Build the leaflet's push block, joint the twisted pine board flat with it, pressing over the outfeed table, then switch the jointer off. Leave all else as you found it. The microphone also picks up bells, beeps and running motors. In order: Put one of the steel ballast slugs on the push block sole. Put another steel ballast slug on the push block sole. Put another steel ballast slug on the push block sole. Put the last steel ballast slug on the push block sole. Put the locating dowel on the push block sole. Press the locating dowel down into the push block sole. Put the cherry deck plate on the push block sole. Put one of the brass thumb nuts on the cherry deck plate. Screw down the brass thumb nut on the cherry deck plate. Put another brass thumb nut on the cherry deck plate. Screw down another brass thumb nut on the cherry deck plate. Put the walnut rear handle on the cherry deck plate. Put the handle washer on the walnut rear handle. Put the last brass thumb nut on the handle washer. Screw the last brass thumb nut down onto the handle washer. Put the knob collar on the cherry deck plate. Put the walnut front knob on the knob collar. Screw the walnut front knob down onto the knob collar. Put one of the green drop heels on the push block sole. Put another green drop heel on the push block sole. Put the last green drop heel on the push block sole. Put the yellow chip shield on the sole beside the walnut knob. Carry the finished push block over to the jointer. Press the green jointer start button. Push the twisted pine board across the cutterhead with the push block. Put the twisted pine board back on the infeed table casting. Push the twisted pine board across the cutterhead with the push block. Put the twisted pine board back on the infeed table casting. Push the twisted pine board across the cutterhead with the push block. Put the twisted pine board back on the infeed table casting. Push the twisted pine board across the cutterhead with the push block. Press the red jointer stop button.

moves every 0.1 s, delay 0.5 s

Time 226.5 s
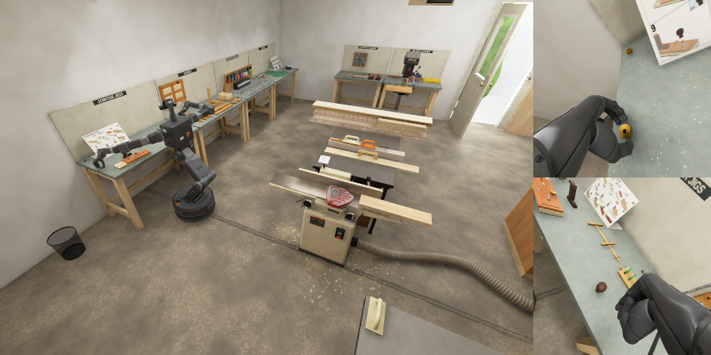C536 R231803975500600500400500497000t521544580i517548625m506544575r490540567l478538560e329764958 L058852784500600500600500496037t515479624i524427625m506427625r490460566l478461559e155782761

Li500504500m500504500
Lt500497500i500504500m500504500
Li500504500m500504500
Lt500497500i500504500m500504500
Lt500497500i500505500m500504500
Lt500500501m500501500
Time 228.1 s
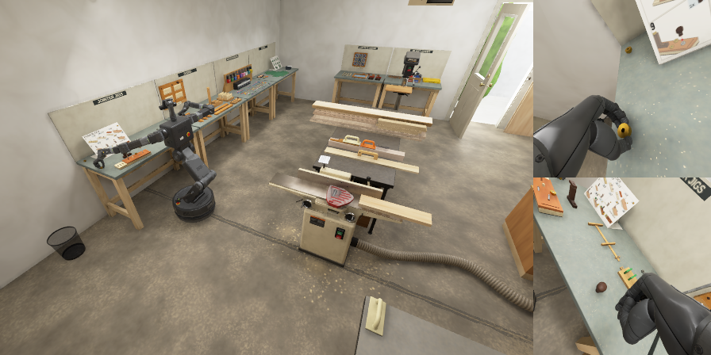C536 R231803975500600500400500497000t521544580i517548625m506544575r490540567l478538560e329764958 L058853784500600500600500496020t515471624i523436625m506436625r490460564l479460557e155782761

Li499507498m500506498r500499497l500499498
hold
L500497500
L500494500t500486496r499499499l500499499
L502487500e500491494
L505480502499501500500e503486489
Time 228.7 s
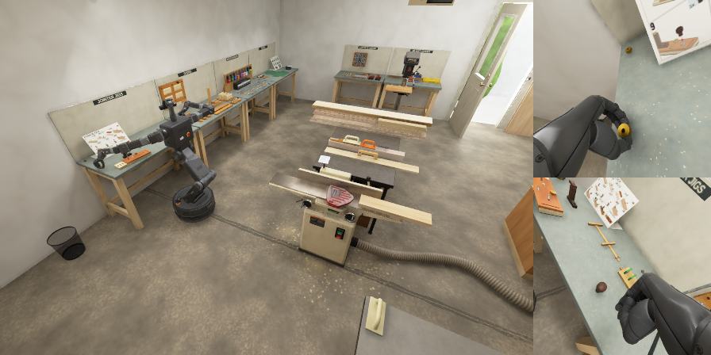C536 R231803975500600500400500497000t521544580i517548625m506544575r490540567l478538560e329764958 L058853784500600500600500496020t515472624i523437625m506437625r491460559l479460554e155782761

L511470505499503500500r500498499e506481482
L518459510500504500500
L524451513500505500500
L527448514500506500500
L527449514500507500500
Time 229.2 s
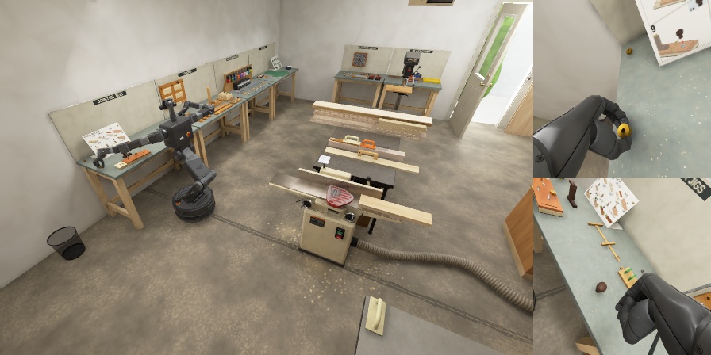C536 R231803975500600500400500497000t521544580i517548625m506544575r490540567l478538560e329764958 L058851784500600500600500496020t515472624i523437625m506436625r490459557l478459552e155781760

L526448515501507499500
L526449515500507499500
L526450515500506499500e509485488
L529457517500507499500e511486490
L535469521500508499500
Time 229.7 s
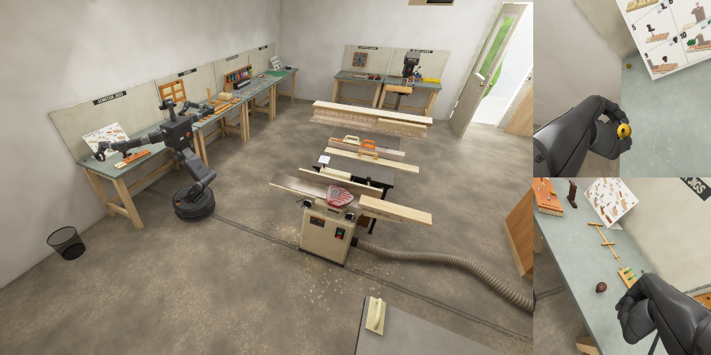C536 R231803975500600500400500497000t521544580i517548625m506544575r490540567l478538560e329764958 L067831789499600499599501489020t514472624i523437625m506436625r490457556l478459551e160771748

L543483524500509499500
L548492527500510500500
L551498528500510500500
L552500529500510499500
L551500529501510499500
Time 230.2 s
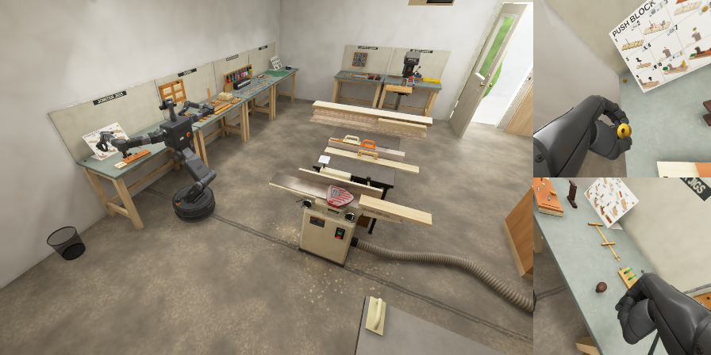C536 R231802975500600500400500497000t521544580i517548625m506544575r490540567l478538560e329764958 L081806796499600500597501478020t514472624i523437625m506436625r490457556l478459551e166764741

L550500529501510499500
L549501529500510499500
L550500529500511499500e500496502
L548503527500510499500
L542510524500509499500
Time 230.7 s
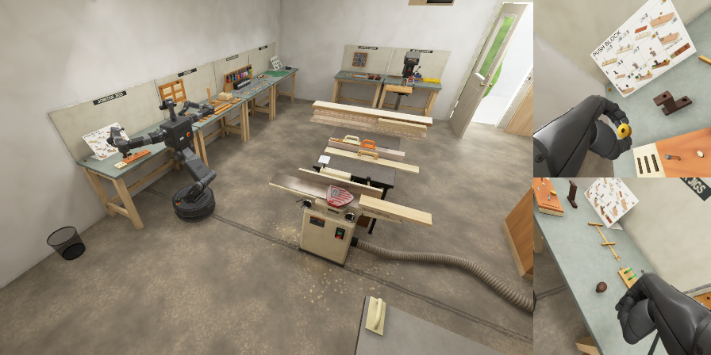C536 R231803975500600500400500497000t521544580i517548625m506544575r490540567l478538560e329764958 L105802809499600499592501462020t514472624i523437625m506436625r490457556l478459551e172764735

L530524517500508499500
L515541509500507499500
L503553502501505499500
L499557500501504499500
L499550499500503500500
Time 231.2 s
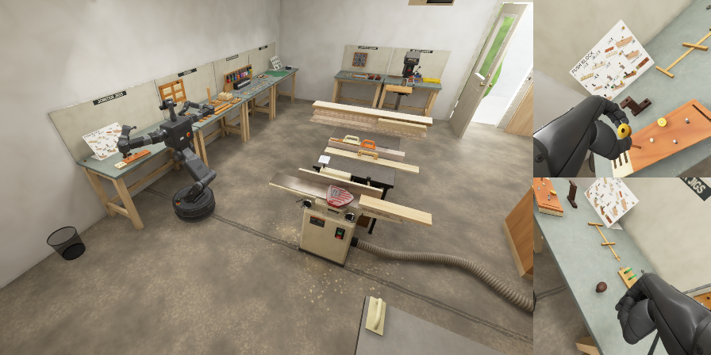C536 R231803975500600500400500497000t521544580i517548625m506544575r490540567l478538560e329764958 L131802823499600500584501446020t514472624i523437625m506436625r490457556l478459551e173763734

L500541500500503500500e498507501
L500526500
L499511500
hold
hold
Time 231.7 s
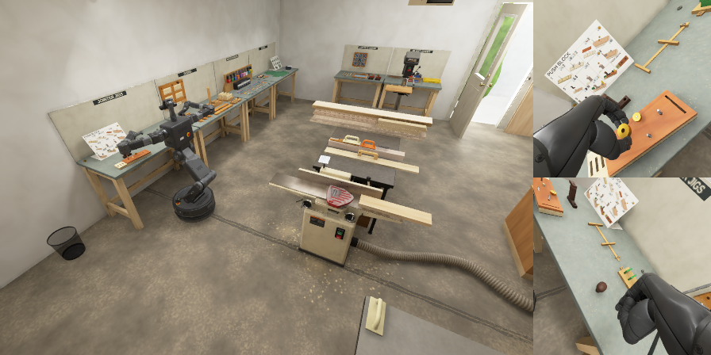C536 R231803975500600500400500497000t521544580i517548625m506544575r490540567l478538560e329764958 L139822827500600500578500438020t514472624i523437625m506436625r490457556l478459551e172768734

hold
hold
hold
L498500500
hold
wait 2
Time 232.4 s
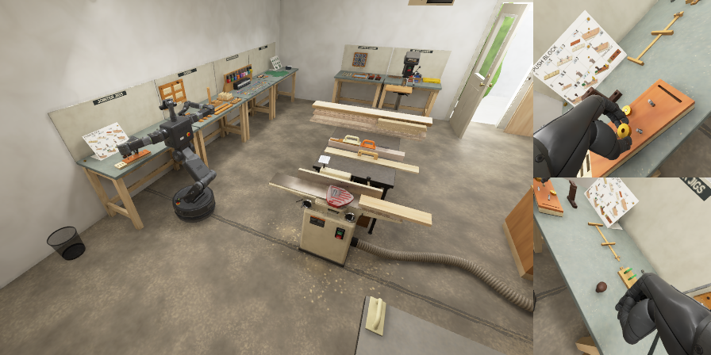C536 R231803975500600500400500497000t521544580i517548625m506544575r490540567l478538560e329764958 L139834827500600500577500436020t514472624i523437625m506436625r490457556l478459551e171771735

L500500500
L501502502
L502503503
L503503504
L503503504
L503503504
L503503503
L503503503
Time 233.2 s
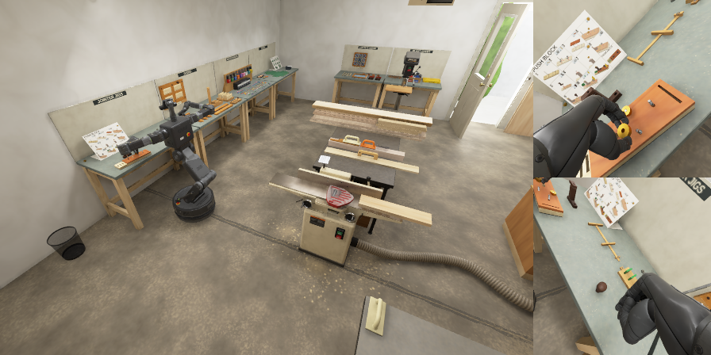C536 R231803975500600500400500497000t521544580i517548625m506544575r490540567l478538560e329764958 L139835828500600500577500436020t514472624i523437625m506436625r490457556l478459551e171771735

L502504502
L501505502
L500506501
L499505500
L499504500
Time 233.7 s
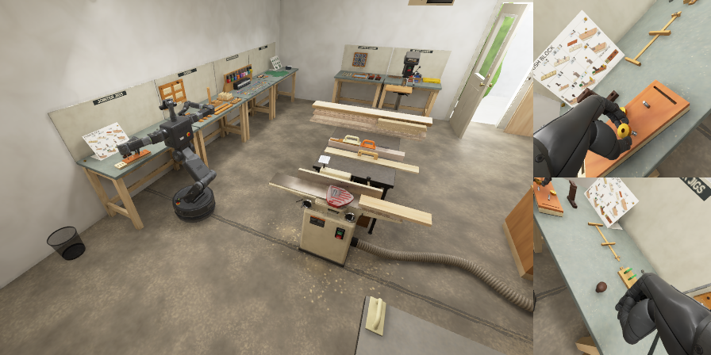C536 R231803975500600500400500497000t521544580i517548625m506544575r490540567l478538560e329764958 L141837830500600500577500436020t514472624i523437625m506436625r490457556l478459551e169771737

L499503500
L500504500
L500504500
L500505500
L499504500
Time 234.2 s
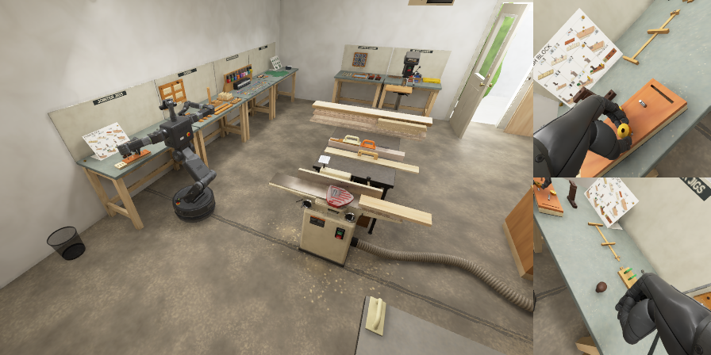C536 R231803975500600500400500497000t521544580i517548625m506544575r490540567l478538560e329764958 L142839830500600500577500436020t514472624i523437625m506436625r490457556l478459551e168773738

L499503499
hold
L499500500
hold
hold
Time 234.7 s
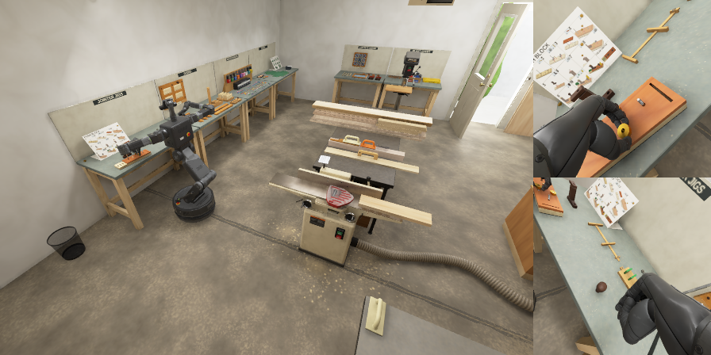C536 R231803975500600500400500497000t521544580i517548625m506544575r490540567l478538560e329764958 L142842831500600500577500436020t514472624i523437625m506436625r490457556l478459551e168773738

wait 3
L500500500500515500500t502484495i499508497m500507497
L500500499500529500500t502482494i499509497m500508496
L500500499500536500500t502480494i499511497m500510496e506490493
L500500499500536500500
L499500500500534500500
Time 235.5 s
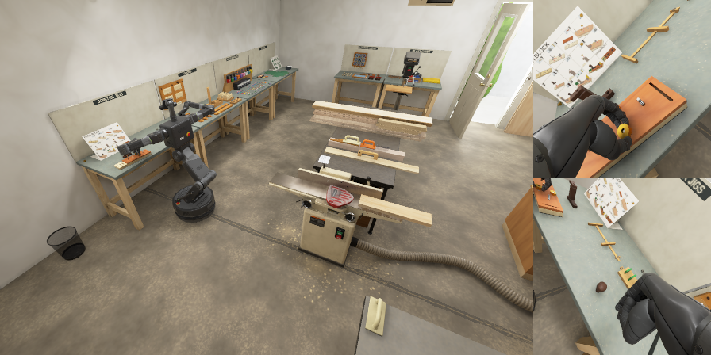C536 R231803975500600500400500497000t521544580i517548625m506544575r490540567l478538560e329764958 L142842831500600500577500436020t514472624i523437625m506437625r490457556l478459551e168774738

L499500500500534500500
L499500500500535500500
L499500500500538500500
L499500500500540500500e487515516
L499500500501544500500
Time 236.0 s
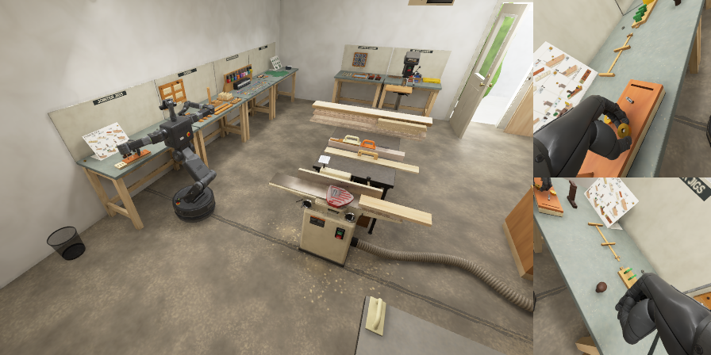C536 R231803975500600500400500497000t521544580i517548625m506544575r490540567l478538560e329764958 L142842830500600500537500407019t514471624i524437625m506437624r490457556l478459551e170770736

L500500500501551500500
L499500500500557500500
L499500500499559500500
L500500501499560500500
L500500501499560500500e478501549
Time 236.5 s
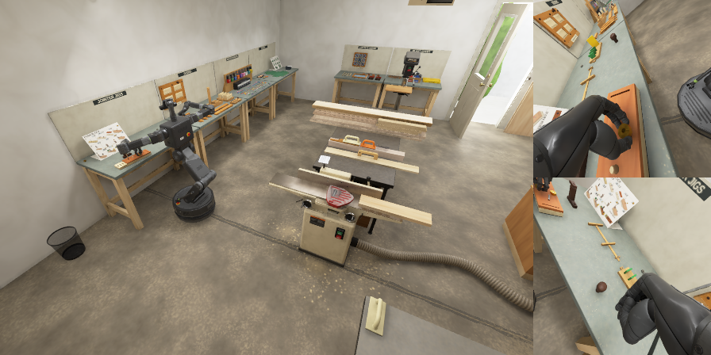C536 R231803975500600500400500497000t521544580i517548625m506544575r490540567l478538560e329764958 L142842830500600500474500403019t515472624i524437625m506438624r490457556l478459551e166772741

L500501500499560500500t500489497i499506498m500504498e481494548
L500500500499559500500t499499500i500501500m500499500
L500500500499539500500t499501500i500499500m500499500
L499500500499496500500t499501500i500498500m500498500
L499501499499460501500t499501499m500497500e508500473
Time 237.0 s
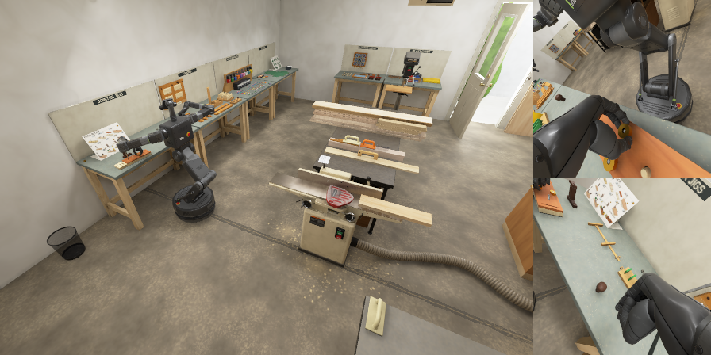C536 R231803975500600500400500497000t521544580i517548625m506544575r490540567l478538560e329764958 L142842830500600501409500458019t516472624i524437625m506438624r490457556l478459551e155778759

L499500497500444500500t500502500i500498500m500497500
L500499498500441500500t500502500
L500499498500440500500t500502500m500499500e523497450
L501499499500440500500t500501500i499498500m500498501r500501504l500501502
L500499499500440500500t500500501l501503503
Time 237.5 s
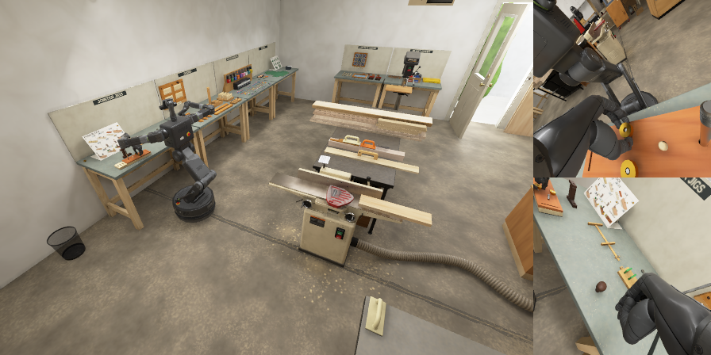C536 R231803975500600499400500497000t521544580i517548625m506544575r490540567l478538560e329764958 L142842831501600500401501515023t516473624i525435626m506436624r490457556l478459551e150777774

L501500500501444500500m500498501r500502507l501502505
L500500499501450501500t500499500e524491468
L501499499500456501500r500499503l500500503
L500499500500460500500r500500502
L500499501501463500500r500500502l500500502
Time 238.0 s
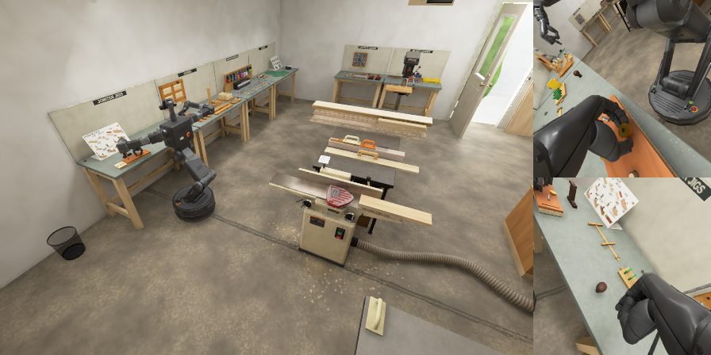C536 R231803975500600500400500497000t521544580i517548625m506544575r490540567l478538560e329764958 L142842831500600500435500424028t515476624i524432626m506433625r490458558l478459552e158776752

L500500501501465500500
L501500500500465500500r500501501l500500502
L500500500500463500500r500501501e503513498
L499499500500460500500e500522503
L498500500500456500500t500497500i500505500m500504500
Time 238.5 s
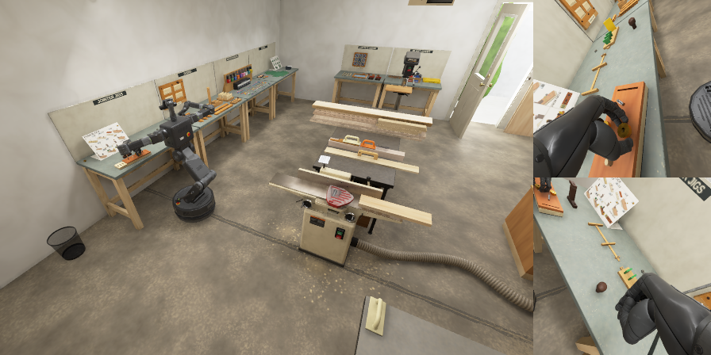C536 R231803975500600500400500497000t521544580i517548625m506544575r490540567l478538560e329764958 L142842830500600499511499401028t515475624i524431626m506432626r490459564l479461557e169773738

L498499501500450500500t500496500i500506500m500506500e485525521
L498499501500457501500t500496500i500506500
L499500500500495501500t500496500m500500499
L499501499500532500500t499500500m500503499
L499500498500547500500t500491498i499505499m500506498r500500499l501500499e516480478
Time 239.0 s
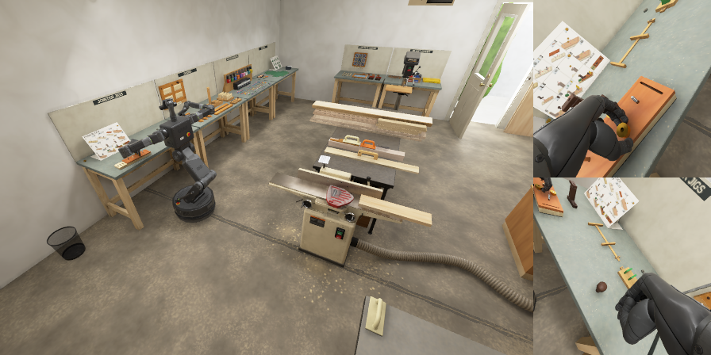C536 R231803975500600500400500497000t521544580i517548625m506544575r490540567l478538560e329764958 L142842830500600499569500427028t515475624i524432626m506432626r490460566l478461560e171777736

L499499498500544500500t501484495i498509497m500510497r500500497l501500497
L499499499500541500500t501479493i498512496m500511496
L498499499501539500500r500500497l501500497
L498499499501538500500i498512496m500512496r500500497l501499497
L498499499501538500500t501480493
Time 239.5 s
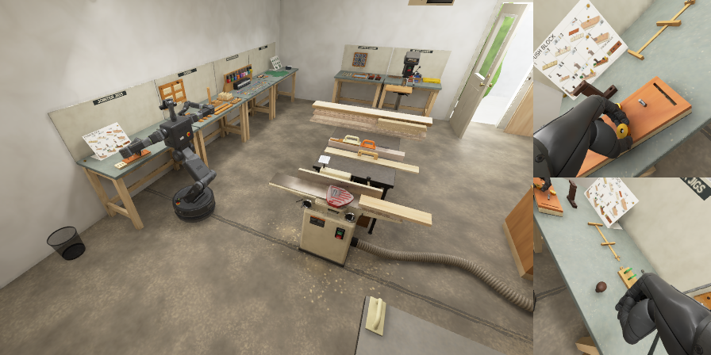C536 R231803975500600499400500497000t521544580i517548625m506544575r490540567l478538560e329764958 L142842831500600500578500437021t516472625i524437626m506435626r490460566l478461560e169782739

L497499500500540500500r500500497l500500498
L498499500501542499500t500480493m499512495r500500497l500500498
L498499500501547499500e480505524
L498499501501553500500
L498499501500557500500r499499498l500499499
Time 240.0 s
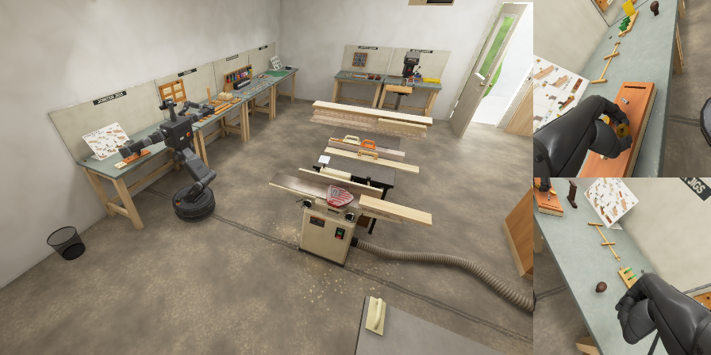C536 R231803975500600500400500497000t521544580i517548625m506544575r490540567l478538560e329764958 L142842830499600499520500402018t516470624i524438626m507436626r490460561l479460555e171777735

L498499501500559500500
L498498502500560499500e474504548
L498499502500560499500i499511496m500510496r500499499l500499499e476497550
L499499502500560500500t499487497i499507498m500506498
L499498502500561500500t500498500i500501500m500501500r500500501l500500501e484495545
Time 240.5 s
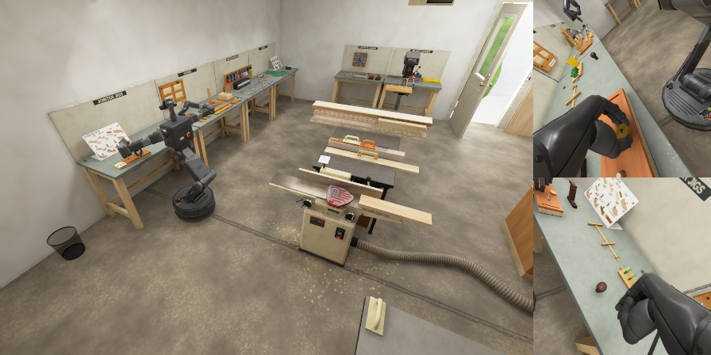C536 R231802975500600500400500497000t521544580i517548625m506544575r490540567l478538560e329764958 L142842830499600500444500417018t517470624i523439626m506437626r491460558l479460553e164780745

L500498502500543500500t500501500i499499500m500499500r500501501l500501501
L500499502500501500500t499501500i499498500m500498500
L500499501500463500500t498501499i499498499m500498499
L499499499500444500500t498501500i500498500m500497500e513500462
L500499499500441500500t499503499i500497499m500496500
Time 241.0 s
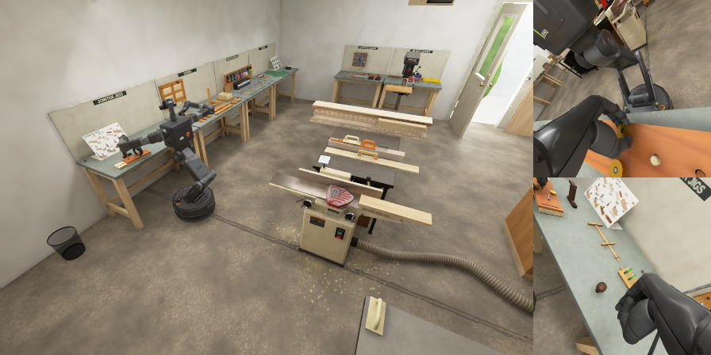C536 R231803975500600500400500497000t521544580i517548625m506544575r490540567l478538560e329764958 L142842830500600500400500505019t517471624i524439626m506437626r490459556l478459551e152781767

L500499499501440500500i500498500
L500500499501440500500t500501500i500497500r500500501l501500501e524494453
L499499499501441500500r500500502
L500499500501443500500t499499501r500500504l500500502
L501499500501449500500t499499500r500501503
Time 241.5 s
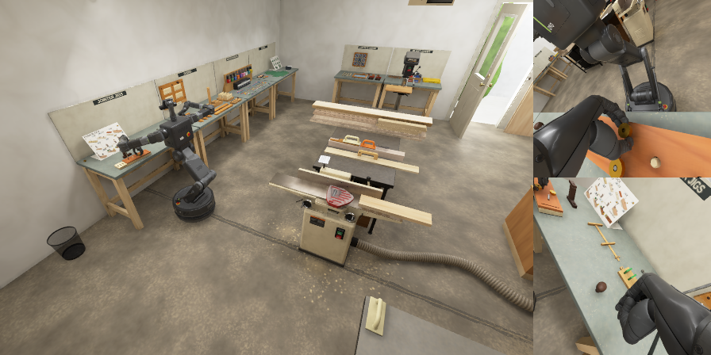C536 R231803975500600499400500497000t521544580i517548625m506544575r490540567l478538560e329764958 L142842831500600500403500477025t517474624i523434626m506433625r490460558l478460552e153781766

L500500500500455500500r500500502l501502503
L500500500500459500500r500500502l501502503
L500499500500461500500r500500502l501501503
L500499500501462500500r500500502
L500500500501462500500r500500502l500500502
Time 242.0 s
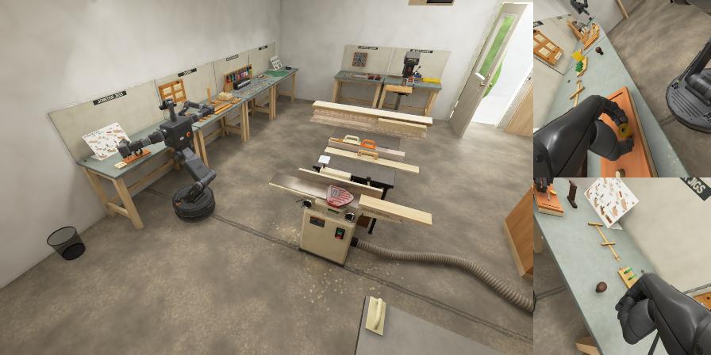C536 R231803975500600500400500497000t521544580i517548625m506544575r490540567l478538560e329764958 L142842831500600500468500405030t516476625i523431626m506431626r490460560l478460554e164778744

L500500500500460500500r500500502e502514501
L499499501500458500500e499523505
L498500501500453500500t500496500i500506500m500506500r500499501l500500501e493529513
L497500500500447501500
L498499500500455501500t500496500i500506500m500501500
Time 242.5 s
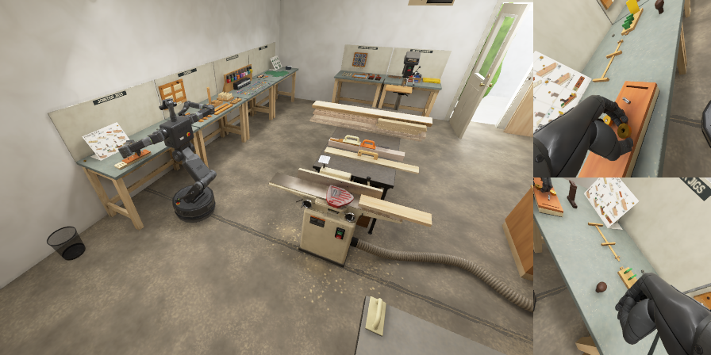C536 R231803975500600500400500497000t521544580i517548625m506544575r490540567l478538560e329764958 L142842830500600500530500405029t515475624i523431626m506431626r490460563l479461558e171776735

L499499500500474501500t499499500i500501499
Lt501493498i500504498m500505498l500499499
Lt502485496i499508498m499510497r500500497l501499498
Lt502488497i499506499m500508498l501499497
Lt501487496i499507498m500507497r500500497
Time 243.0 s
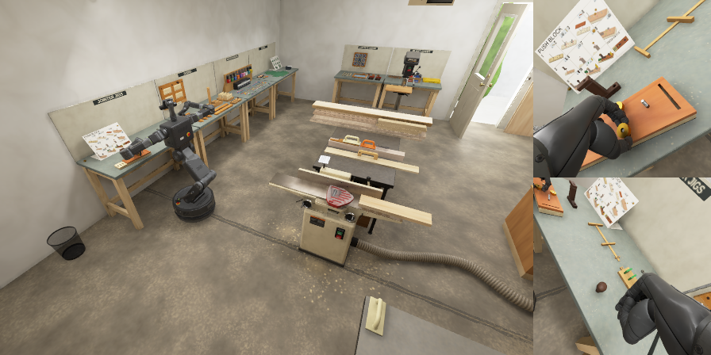C536 R231803975500600500400500497000t521544580i517548625m506544575r490540567l478538560e329764958 L142842831500600500592500460023t515473624i524435626m506434626r490460566l479461559e169786740

L499500499t501486496m500507497r500500497l500500498
Lr500500497l500500498
L500501498r500500497l500500498
Lr500500497l500499498
hold
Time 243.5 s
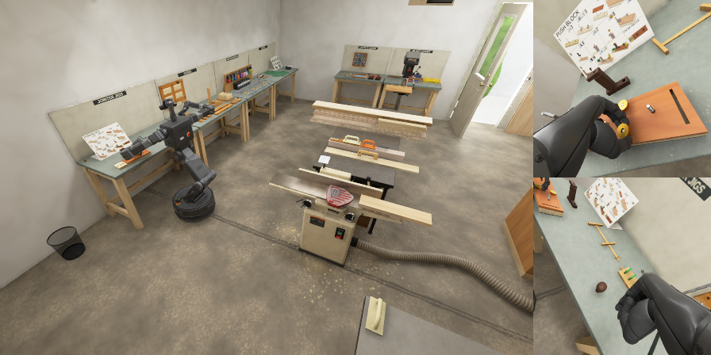C536 R231803975500600500400500497000t521544580i517548625m506544575r490540567l478538560e329764958 L142842831499600500596501473020t516471624i524437625m507435626r490459563l479460557e167790744

Lt500485495i498508498m499508497r500499497l500499498
Lt501483495i498509498m499509497l500499498
L499500499500504499500t501481494i498510497m499510496
L499501499500523499500r499499499l500499499
L499501498499543499500m500510496
L500501498500550500500r499499499l500500499e515471476
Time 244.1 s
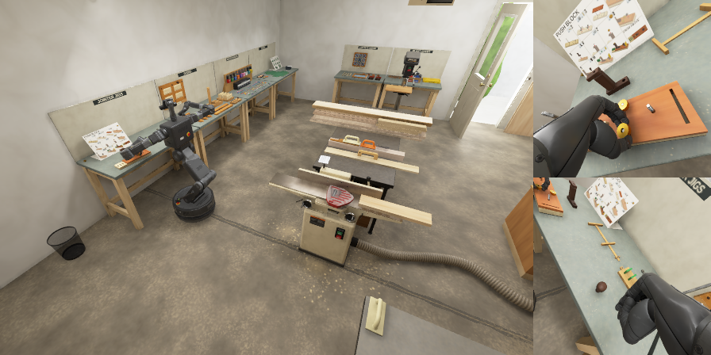C536 R231803975500600500400500497000t521544580i517548625m506544575r490540567l478538560e329764958 L142842831499600500596501473019t516471624i524437625m507435625r490460559l479460554e167790744

L500501498501546500500e508469485
L499500498501543500500
L499500498500540500500
L499501499500538500500
L498501499501538500500e492497508
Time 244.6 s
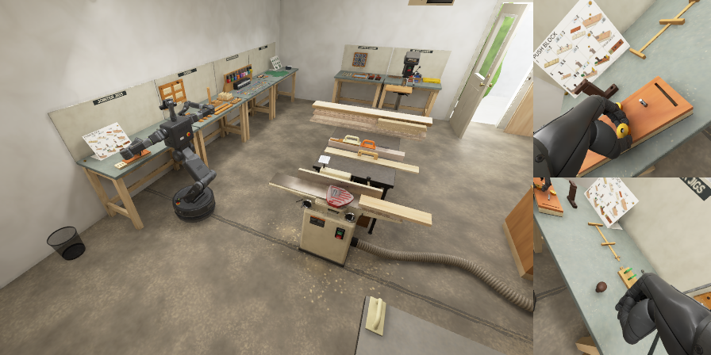C536 R231803975500600499400500497000t521544580i517548625m506544575r490540567l478538560e329764958 L142842831500600499579499439019t516470624i523437625m506436625r490458556l478458551e170786739

L498501499501540499500t500481493r500499500
L498500500500543499500
L498500500500546500500
L498500500501553500500
L499500501501558500500e473508539
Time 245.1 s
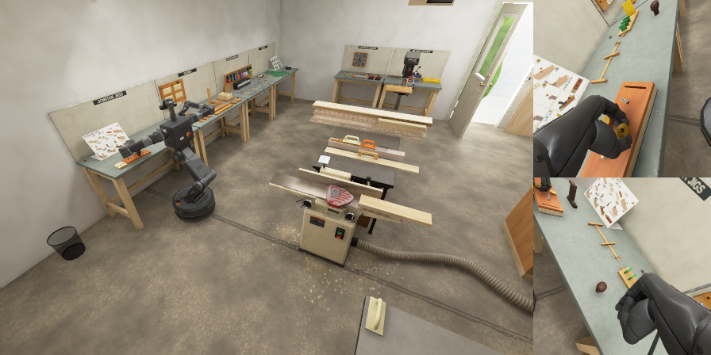C536 R231803975500600500400500497000t521544580i517548625m506544575r490540567l478538560e329764958 L142842830499600499521500402019t516470624i523438625m506436625r490458556l478458551e171777735

L499500501500560500500
L499500501500560500500
L499500502500560499500e476503551
L500500502499555499500t499488497i499505499m500506498
L500500502499540500500t500498500i500501500m500501500
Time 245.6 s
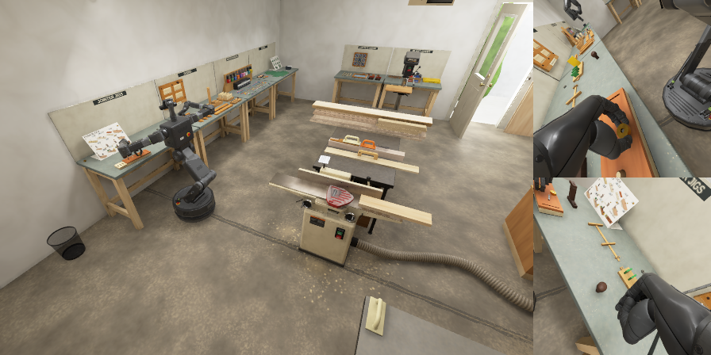C536 R231803975500600500400500497000t521544580i517548625m506544575r490540567l478538560e329764958 L142842830500600500444500417019t516470624i524438625m506436625r490457556l478458551e164780744

L501500502500528500500t500501500i500499500m500499500
L501500501500522500500t499501500i500498500m500498500
L500500501500521500500t499501500i500498500m500497500
L500500501500520500500t499501499i500498500m500497500
L500500500500509500500t499501499i500498500
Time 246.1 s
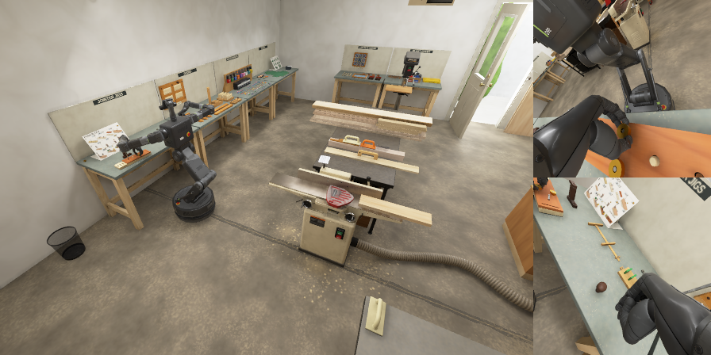C536 R231803975500600500400500497000t521544580i517548625m506544575r490540567l478538560e329764958 L142842830501600500400501499019t517471624i523438625m506436625r490457556l478458551e152781767

L500500499500481500500t499500500e503498488
L500500499500455500500
L500499498500442500500i500498500m500499500r500501502l500501501
L500499498500440500500r500503503l501503503e518499454
L500499498500441500500r500503503
